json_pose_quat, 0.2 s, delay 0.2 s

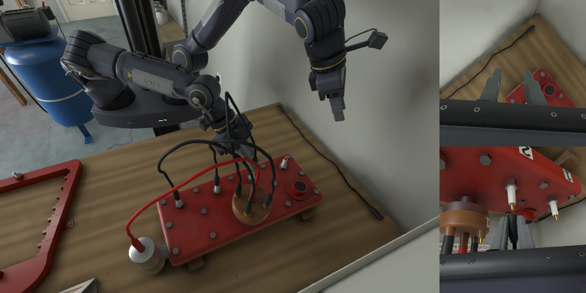R 543 352 155, 41 51 -76, -78 63 0, 13. L 505 565 279, 24 44 -87, 87 -49 0, 34. Base. Camera 884 230 628, -65 7 -76, 11 99 -1
{"right": {"position": [0.543, 0.352, 0.155], "rotation": [0.315, -0.404, 0.846, 0.151], "gripper": 0.013}, "left": {"position": [0.505, 0.565, 0.279], "rotation": [0.133, -0.833, -0.489, -0.222], "gripper": 0.034}, "base": [0.000, 0.000, 0.000]}

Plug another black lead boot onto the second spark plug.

{"right": {"position": [0.543, 0.352, 0.142], "rotation": [0.311, -0.404, 0.847, 0.149], "gripper": 0.000}}
